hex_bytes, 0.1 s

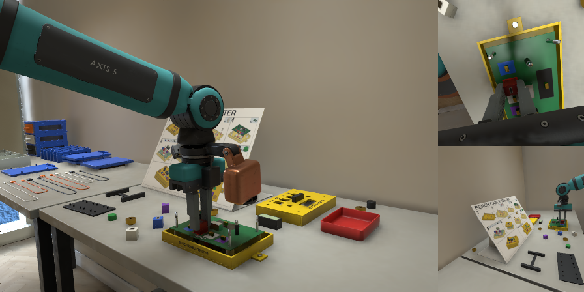R -44 231 618, 0 100 0, 67 0 74, 21. Camera 281, 0 13 99, 100 3 0

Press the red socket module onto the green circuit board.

8007FE7F3800800800B87
